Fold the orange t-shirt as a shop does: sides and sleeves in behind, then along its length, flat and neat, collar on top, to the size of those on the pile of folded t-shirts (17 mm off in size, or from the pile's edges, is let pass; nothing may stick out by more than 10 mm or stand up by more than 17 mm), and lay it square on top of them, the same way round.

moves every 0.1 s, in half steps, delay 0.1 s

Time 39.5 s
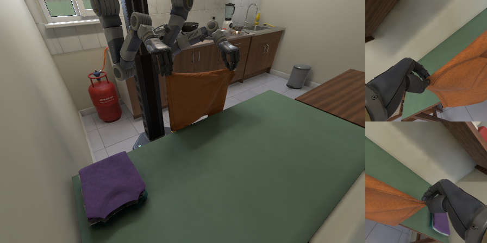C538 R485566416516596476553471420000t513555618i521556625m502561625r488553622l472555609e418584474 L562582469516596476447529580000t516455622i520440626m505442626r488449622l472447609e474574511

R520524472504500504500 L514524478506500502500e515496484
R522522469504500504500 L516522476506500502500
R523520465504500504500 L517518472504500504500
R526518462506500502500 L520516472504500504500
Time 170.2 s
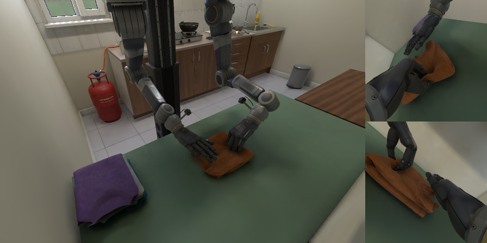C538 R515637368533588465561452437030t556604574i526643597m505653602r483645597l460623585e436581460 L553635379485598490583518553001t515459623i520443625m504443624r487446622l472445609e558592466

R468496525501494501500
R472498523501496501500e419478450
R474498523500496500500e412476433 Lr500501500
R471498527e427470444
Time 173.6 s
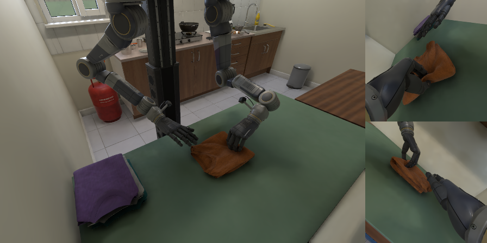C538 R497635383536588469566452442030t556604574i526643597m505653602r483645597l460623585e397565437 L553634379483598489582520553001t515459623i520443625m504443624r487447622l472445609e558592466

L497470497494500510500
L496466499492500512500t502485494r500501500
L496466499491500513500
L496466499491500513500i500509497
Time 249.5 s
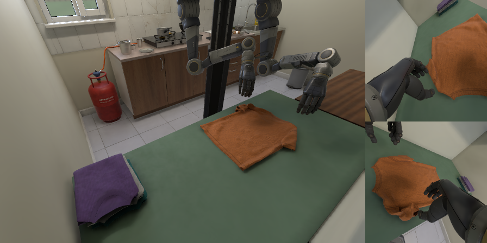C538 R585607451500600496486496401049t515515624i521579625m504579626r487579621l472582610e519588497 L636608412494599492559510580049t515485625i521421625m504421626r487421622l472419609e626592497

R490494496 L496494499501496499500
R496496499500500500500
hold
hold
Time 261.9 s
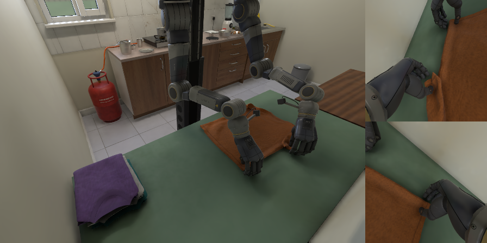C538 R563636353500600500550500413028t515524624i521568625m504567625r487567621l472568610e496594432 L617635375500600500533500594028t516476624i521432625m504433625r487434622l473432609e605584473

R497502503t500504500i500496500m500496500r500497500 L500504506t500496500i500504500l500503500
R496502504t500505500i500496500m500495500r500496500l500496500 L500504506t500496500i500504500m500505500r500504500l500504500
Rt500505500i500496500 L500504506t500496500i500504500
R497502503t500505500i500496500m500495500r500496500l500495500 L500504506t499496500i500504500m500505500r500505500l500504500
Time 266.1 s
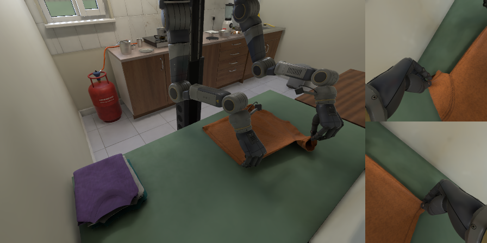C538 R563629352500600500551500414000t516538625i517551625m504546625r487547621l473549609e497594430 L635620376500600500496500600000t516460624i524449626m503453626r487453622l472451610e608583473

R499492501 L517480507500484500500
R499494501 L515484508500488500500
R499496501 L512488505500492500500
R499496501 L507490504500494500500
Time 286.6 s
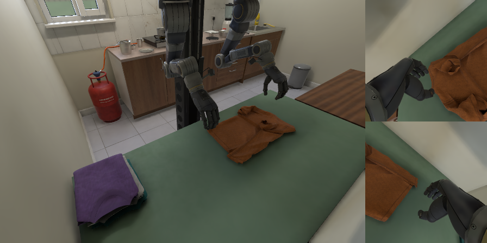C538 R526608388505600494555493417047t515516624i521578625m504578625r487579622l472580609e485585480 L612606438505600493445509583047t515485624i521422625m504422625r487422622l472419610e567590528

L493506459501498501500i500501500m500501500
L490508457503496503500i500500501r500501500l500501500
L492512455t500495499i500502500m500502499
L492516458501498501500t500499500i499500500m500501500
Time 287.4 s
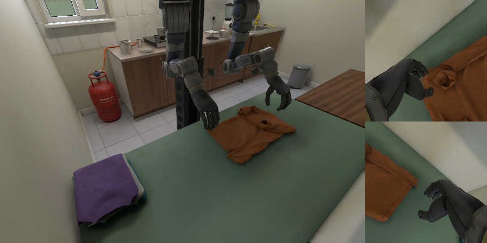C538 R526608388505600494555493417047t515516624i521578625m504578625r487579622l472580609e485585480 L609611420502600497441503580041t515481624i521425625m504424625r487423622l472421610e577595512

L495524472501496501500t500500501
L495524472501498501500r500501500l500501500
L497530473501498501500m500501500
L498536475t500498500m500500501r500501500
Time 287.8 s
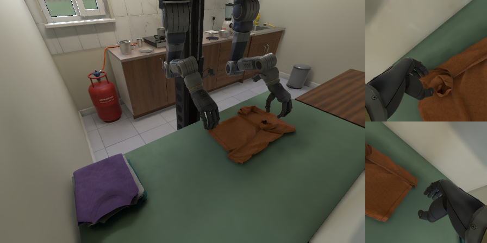C538 R526608388505600495555493417047t515516624i521578625m504578625r487579622l472580609e485585480 L608617414501600499439501579041t515482625i521426625m504425625r487424622l472422610e580595507

L499540483500498500500t500499499m500501500
L498540490500498500500
L497536497
L497530500
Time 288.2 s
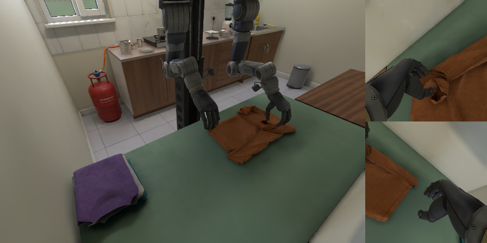C538 R526608388505600495555493417047t515516624i521578625m504578625r487579622l472580609e485585480 L608626409500600500438500578040t515480624i521426625m504425625r487425622l472422610e581595505

L499522501
L499514501
L500508503
hold
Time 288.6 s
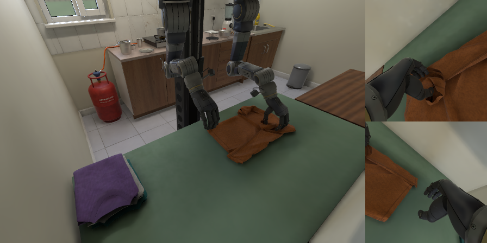C538 R526608388505600495555493417047t515516624i521578625m504578625r487579622l472580609e485585480 L607631409500600500438500578040t515481624i521426625m504426625r487425622l472422610e581595506

hold
L499498501
hold
Lt500498500i500502500m500502500r500502500l500503500
L497498503t500495500i500504500r500506500l500507500
Lt501488498i500507499m500503499r500506500
L496500504t501483497i500509498m500505499r500505500l501505500
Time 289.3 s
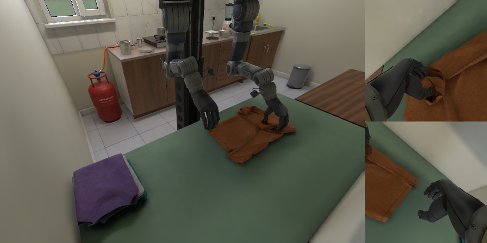C538 R526608388505600495555493417047t515516624i521578625m504578625r487579622l472580609e485585480 L607631409500600500438500578036t515479624i521428625m504427625r487427622l472426610e581595506

Lt501486497i500508498m500505499r500504500l501503500
L496498504t501491498i500506499m500505500r500504500l500504500
Lt500494499i500505500m500504500r500504500l500504500
L498500506t500496499i500504500m500504500r500504500l500504500
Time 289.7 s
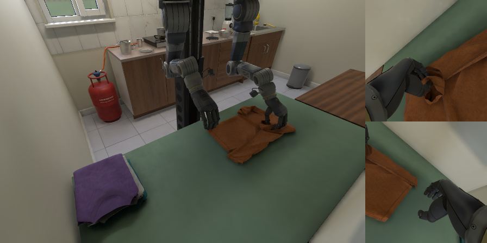C538 R526608388505600495555493417047t515516624i521578625m504578625r487579622l472580609e485585480 L607631410500600500438500578012t516462621i521437623m504433624r487434622l473432610e580595507

L498500506t500496499i500504499m500504499r500504500l500504500
Lt500496499i500504499m500504499r500504500l500504500
L497498503m500503500r500504500l500503500
L496498504m500502500l500502500
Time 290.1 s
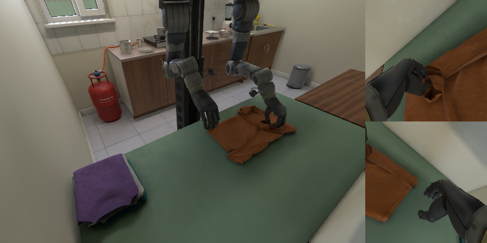C538 R526608388505600495555493417047t515516624i521578625m504578625r487579622l472580609e485585480 L607631410500600500438500578002t517457620i521442623m504438624r487439622l472437610e580595508

Lt500497499i500503499m500502500r500502500l500502500
L497498503t500496499i500504499m500502500r500502500l500502500
L497498503m500502500
L497500503t500496499l500501500
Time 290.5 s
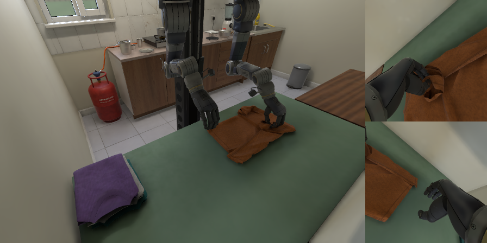C538 R526608388505600495555493417047t515516624i521578625m504578625r487579622l472580609e485585480 L606631411500600500438500578000t516457620i521442623m504440624r487442622l472440610e580595508

Lt500495499i499505499m500502500r500501500l500502500
Lr500502500
Li499506499m500502500
Lt501494498m500502500r500502499l500502500
Lt501493498i500507498
Li500507498m500502500r500502500l500502500
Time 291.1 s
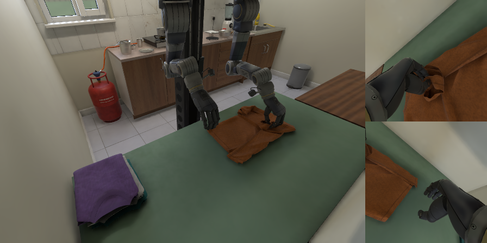C538 R526608388505600495555493417047t515516624i521578625m504578625r487579622l472580609e485585480 L606631411500600500438500578000t516457621i520443625m504444624r487445621l472443610e580595508

Lt501492497m500502499
Li500508497m500503499r500502500l501502500
Lt501492497
hold
L499496504
L496492507497498497500i499508498
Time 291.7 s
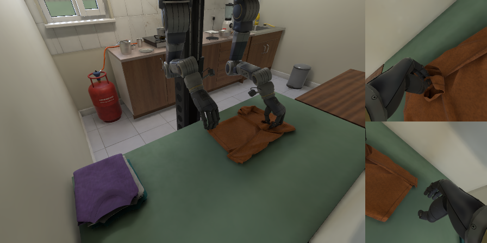C538 R526608388505600495555493417047t515516624i521578625m504578625r487579622l472580609e485585480 L606631411500600500438500578000t516456622i521443625m504445624r487447621l473446610e580595508

L494490510494496495500
L489490512491496492500
L490490515490494491500t501491497i499509497r500501500l500501500
L488490519488494489500m500502500
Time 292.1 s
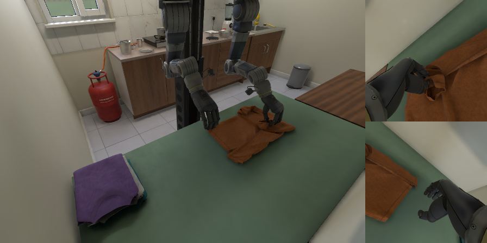C538 R526608388505600495555493417047t515516624i521578625m504578625r487579622l472580609e485585480 L605629413505600495436507576000t516457622i521444625m504445624r487447621l473446610e578595512

L487494521488494489500r500501500
L486498519488494489500t501490496m500503499r500501500
L486500519488494489500i500510497r500501500l500501500
L486502519488494489500
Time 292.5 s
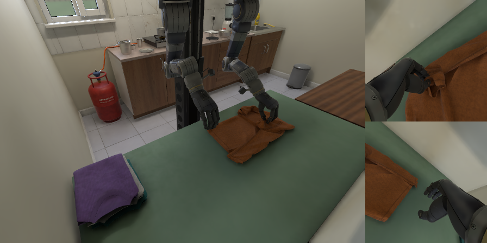C538 R526608388505600495555493417047t515516624i521578625m504578625r487579622l472580609e485585480 L602628416513598486433519572000t516457622i520443625m504446624r487449622l473447610e576593520

L485504516490494491500t501489496r500501500
L487506515491496492500
L491504510494496492500i499510496m501503499
L493502507
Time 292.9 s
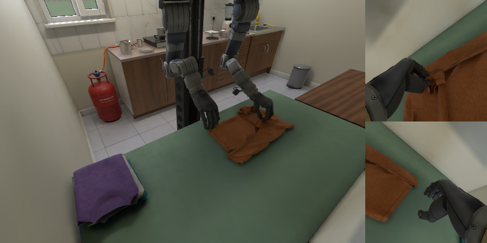C538 R526608388505600495555493417047t515516624i521578625m504578625r487579622l472580609e485585480 L600629420521596480432529568000t516457622i521444626m504446624r487450622l473448610e574592527

L498502506499500499500
hold
hold
hold
R506502502 L501496499
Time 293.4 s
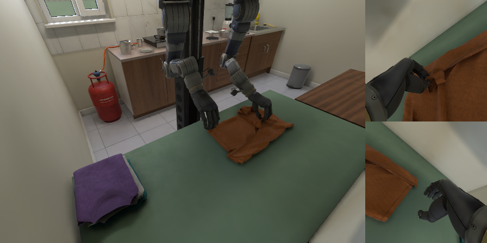C538 R526608388505600495555493417047t515516624i521578625m504578625r487579622l472580609e485585480 L599630420522595479432531567000t516457622i521444626m504446624r487450622l473448610e573591528

R514504502 L503492497501500501500
R523506501 L504486496503502503500
R531510501501500501500 L507482493503504503500
R540514500 L509478490503506503500
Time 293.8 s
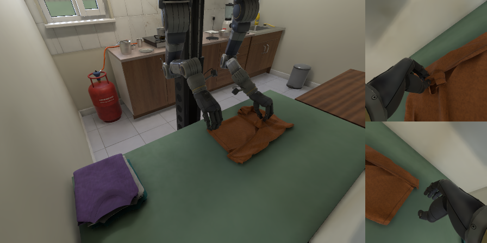C538 R530610388504600495555493417047t515516624i521578625m504578625r487579622l472580609e485586479 L600627419521596480433529568000t516457622i521444626m504446624r487450622l473448610e574591527

R544516502i500499500r500499500 L512476487504506504500
R547518504501500501500 L513476485504506504500
R546520506t500501500 L515478484504506504500
R543520506501500501500 L516478482503506505500
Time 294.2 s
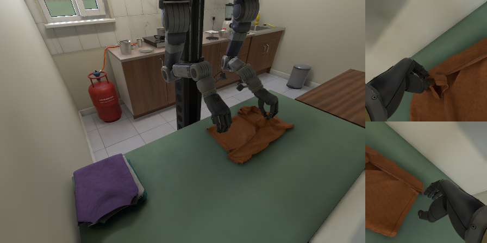C538 R540614389503600496555495417047t515516624i521577625m504578625r487578622l472580609e484588474 L603623416517597482435525572000t516457622i521444626m504446624r487450622l473448610e575593523

R542520507 L516476482503506505500
R542522510 L517478481504508504500
R542524510501500501500 L517480481506508502500
R539524510 L519480479504510504500
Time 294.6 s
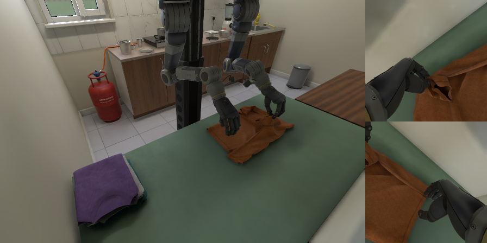C538 R549619390502600497555496417046t515516624i521577625m504578625r487578622l472580609e484590470 L606618411513598485438520576000t516457622i521444626m504446624r487450622l473448610e577594516

R539526510 L521480476506512505500
R538528512503500500500 L523482475507512504500
R536528511 L522482472506512502500
R536530513 L524482470504512504500
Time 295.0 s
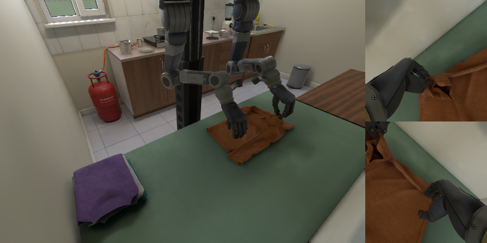C538 R558625392501600499555498416046t515516624i521577625m504578625r487578622l472580609e484592464 L611614406508599489445514582000t516457622i521444626m504446624r487450622l473448610e580595507

R536532513500500500500 L525482472506512505500
R532528512501500501500 L523484475506510505500
R525524511 L520488478504508504500
R516518509 L515492484503506503500
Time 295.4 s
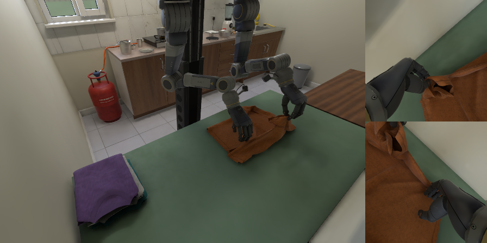C538 R566632395500600500555500416046t515516624i521577625m504578625r487578622l472580609e485593459 L616611399504600493452508587000t516457622i521444626m504446624r487450622l473448610e585595496

R509512508 L508494488501504501500
L504494496
R500500503
L499500501
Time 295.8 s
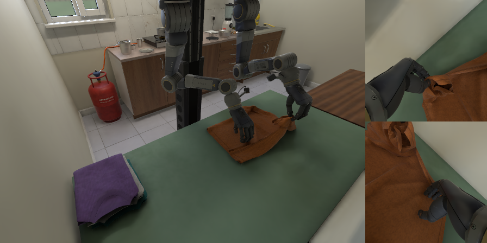C538 R568634396501600500555500416046t515516624i521577625m504578625r487578622l472580609e486594457 L618610397503600494454507588000t516457622i521444626m504446624r487450622l473448610e588594492

hold
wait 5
R499500501
R499502501
hold
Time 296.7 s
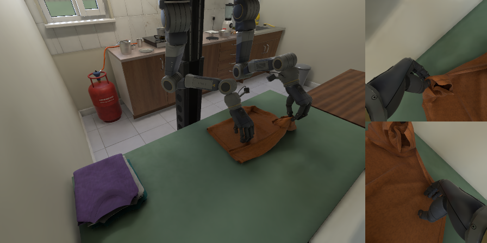C538 R568634396501600500555500416046t515516624i521577625m504578625r487578622l472580609e486594457 L618610397503600494454507588000t516457622i521444626m504446624r487450622l473448610e588594492

R499502501
R499502501
R499502501
R499502501
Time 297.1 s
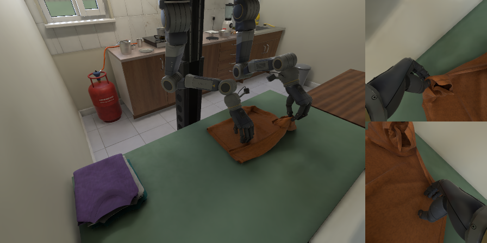C538 R568635396501600500555500416046t515516624i521577625m504578625r487578622l472580609e486594457 L618610397503600494454507588000t516457622i521444626m504446624r487450622l473448610e588594492

R499502501
R500502500
R500502500
hold
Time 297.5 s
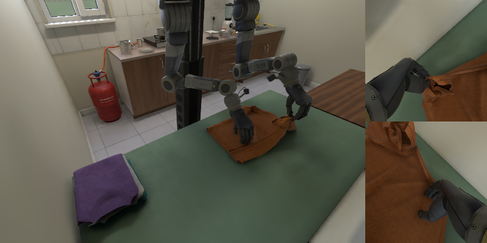C538 R568635395501600500555500416046t515516624i521577625m504578625r487578622l472580609e486594457 L618610397503600494454507588000t516457622i521444626m504446624r487450622l473448610e588594492

R499500501
hold
Rm500499500
hold
L501500499501502499500
R499502501m501500500 L505502494503502500500
Rt500499500 L509504490504504501500
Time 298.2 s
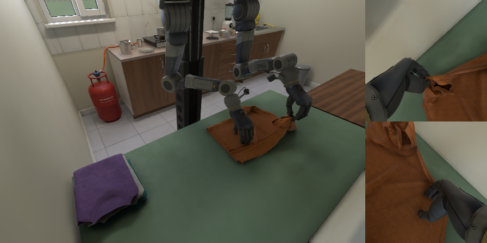C538 R568635395501600500555499416046t515516624i521577625m504577625r487578622l472580609e486594457 L618610397503600495454506589000t516457622i521444626m504446624r487450622l473448610e588594492

L513506485506506502500
L517510481507508504500
L523512477507508504500
L521514476507508504500
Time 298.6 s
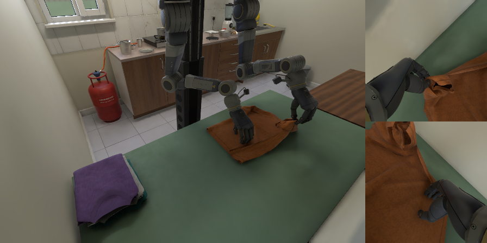C538 R568636395501600500555499416046t515516624i521577625m505577625r487578622l472580609e486594457 L622612393501600500459501591000t516457622i521444626m504446624r487450622l473448610e591592487

L520516475507510504500
Rm499500500 L520516478507510504500
Rt500500501 L520518478507508504500
L519520479506508502500
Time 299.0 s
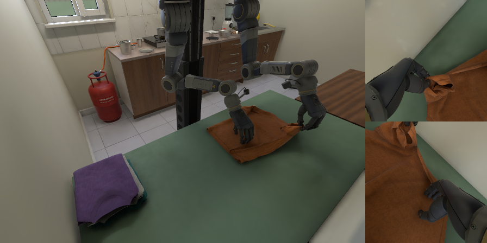C538 R568636395501600500555499416046t515516624i521577625m504577625r487578622l472580609e486594457 L626616387498600506465494594000t516457622i521444626m504446624r487450622l473448610e596589480

L516520479507508501500
L516522479507508501500
Rm500501501 L516524479506508502500
L516526482506508502500
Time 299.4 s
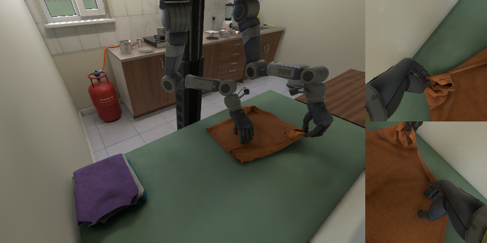C538 R568635395501600500555500416046t515516625i521577625m504577625r487578622l472580609e486594457 L630622383497599512472488595000t516457622i521444626m504446624r487450622l473448610e600586473

Rt500500499 L514526481507508501500
L514526481509506502500
Rm501500500 L513524482509506502500
L510524485507506501500
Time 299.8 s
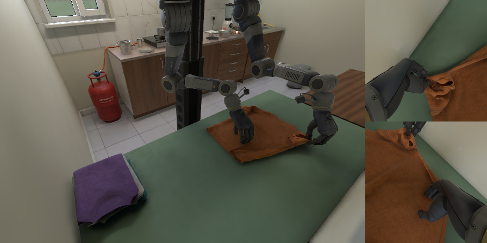C538 R568635395501600500555499416046t515516624i521577625m504577626r487578622l472580609e486594457 L634628378495598519477481595000t516457622i521444626m504446624r487450622l473448610e604581467

L511522488507504501500
Rm500501500 L508514491504502501500
L505508494503502500500
L501504499
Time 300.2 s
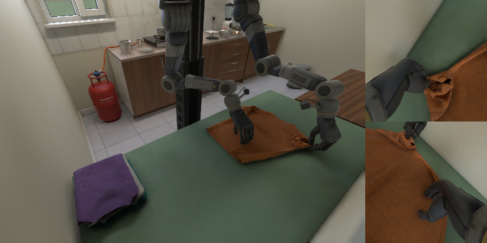C538 R568636395501600500555499416046t515516624i521577625m504577625r487578622l472580609e485594457 L636632376495597524480476595000t516457622i521444626m504446624r487450622l473448610e606576461

hold
R499502501
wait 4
Rt499500500 Lt501492497i500508497m500501499r500499500l500499500
Rt499501501 Lt500501500i500502499m500497500r500494500l500495500
Lt499509502i500497500m500494501r500491500l498490500
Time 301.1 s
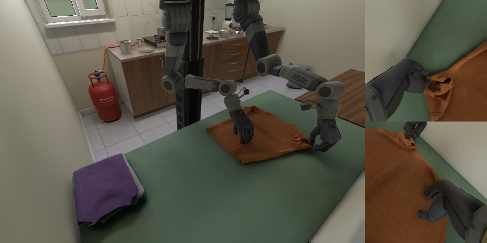C538 R568636395501600500555499416046t515516624i521577625m504577625r487578622l472580609e485594457 L636633376495597524480476595000t516457622i521444626m504446624r487450622l473447610e607575460

Ri501501501 Lt499510502i500496500m500494501r500491500l500492500
Lt500509502i500496500l500495500
Ri501500500 Lt500504501i500498500
Ri500500499m499501500 Lt500501500
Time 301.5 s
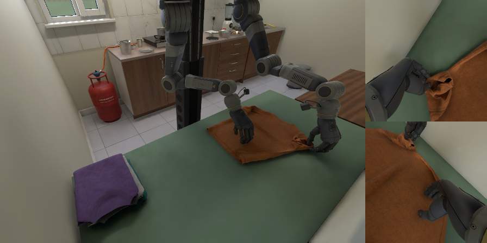C538 R568635395501600500555500416046t515516625i521578626m504577625r487578622l472580609e486594457 L636633376495597524480476595011t515466624i521440626m504440625r487440621l472438610e607575460

Ri499500499 Lt500501500i500499500m500499500r500498500l500498500
Rt499500499i499500500 Lt500505500i500495500m500495500r500495500l500494500
R499502501
hold
Rm501501500
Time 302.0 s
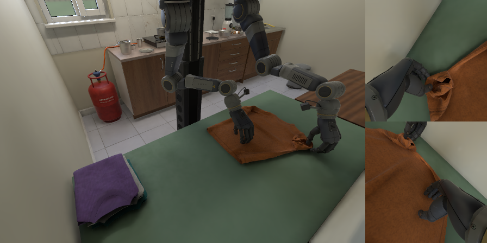C538 R568636395501600500555500416046t515516624i521578625m503578625r487578622l472580609e486594457 L636633376495597524480476595020t515471625i521436625m504435625r487435621l472433610e607575460

hold
Lt500501500i500499500m500499500r500499500l500499500
R499502501t501500500m500500501 Lt500504500i500496500m500496500r500496500l500496500
hold
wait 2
